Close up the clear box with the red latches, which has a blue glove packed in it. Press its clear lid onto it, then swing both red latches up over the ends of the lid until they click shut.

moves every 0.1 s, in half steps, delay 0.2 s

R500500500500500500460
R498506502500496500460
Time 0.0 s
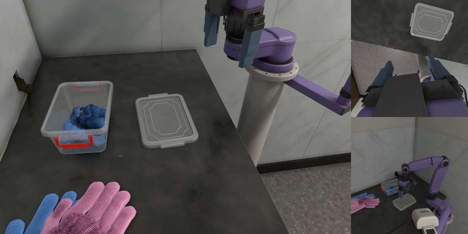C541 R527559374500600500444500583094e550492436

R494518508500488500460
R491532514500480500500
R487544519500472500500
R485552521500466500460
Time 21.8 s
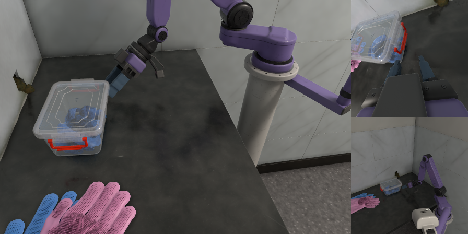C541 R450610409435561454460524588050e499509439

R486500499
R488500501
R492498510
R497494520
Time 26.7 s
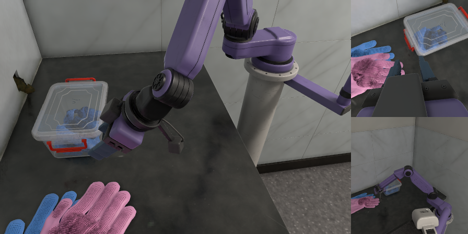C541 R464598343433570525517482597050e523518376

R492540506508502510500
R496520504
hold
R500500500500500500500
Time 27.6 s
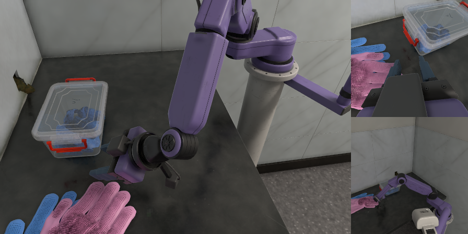C541 R461609345427560533522475594050e521528370

R473500511
R476500507
R482500501
R486500499
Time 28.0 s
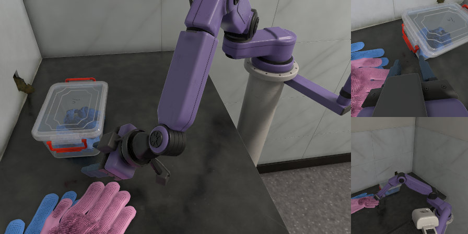C541 R456609347427560533522475594050e518528372

R490500494
R495498486
R501494478
R503488478
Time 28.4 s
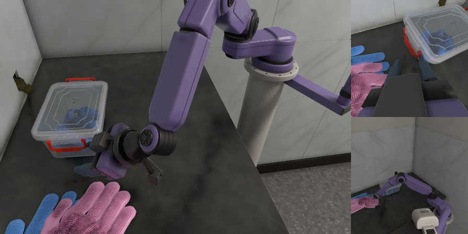C541 R453610346427561533522475594050e517529371

R501482482
R501476484
R499480484
R493496474500498502500
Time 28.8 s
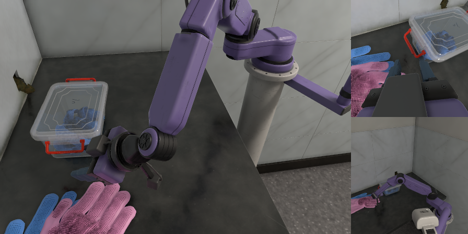C541 R453606341427561533522475594050e518529370

R487508471
R485498483
R486482499
R490474508
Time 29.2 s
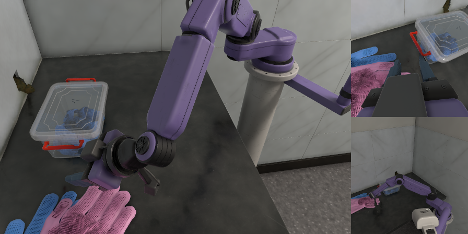C541 R452606336427560532521475595050e518532367

R495476514
R499478516
R499482518
R499484520
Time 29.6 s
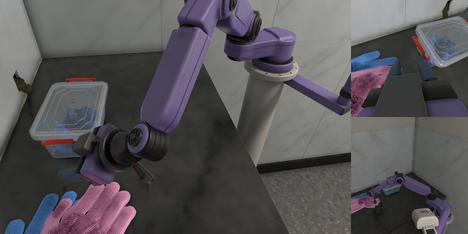C541 R450600338427560532521475595050e517528370

R497486520
hold
R500498504
hold
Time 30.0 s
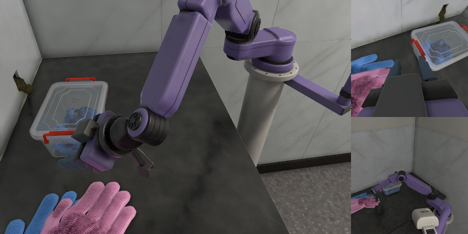C541 R449597342427560532521475595050e517524373

hold
R504490494
R509480486500500500540
R519464479500500500540
R527452477500502500540
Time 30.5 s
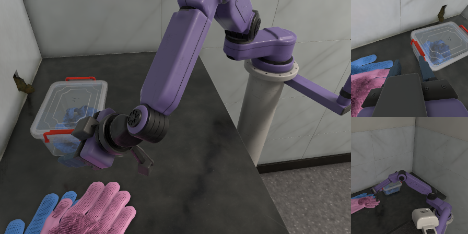C541 R450596342427560532521475595050e518524373

R535442476500502500540e524480503
R539440480500500500527
R533450486
R524468491
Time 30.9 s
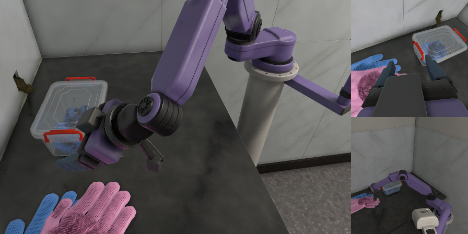C541 R456585337427560532522476594090e524519373

R510486496
hold
R500500500
hold
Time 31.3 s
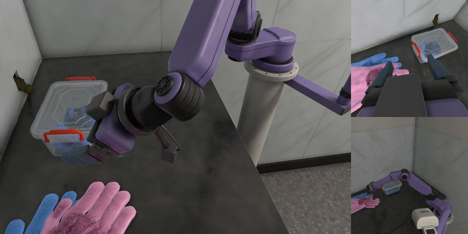C541 R461579335427560532522475595094e526517374

hold
hold
hold
hold
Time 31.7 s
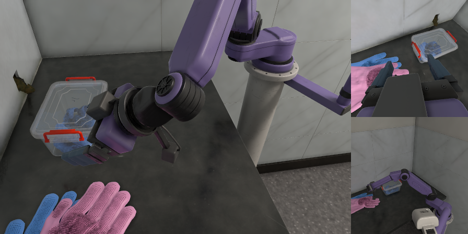C541 R461579335427560532522475594094e526517374

hold
hold
hold
hold
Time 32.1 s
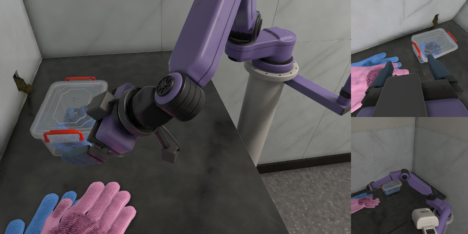C541 R461579335427560532522475594094e526517374

done
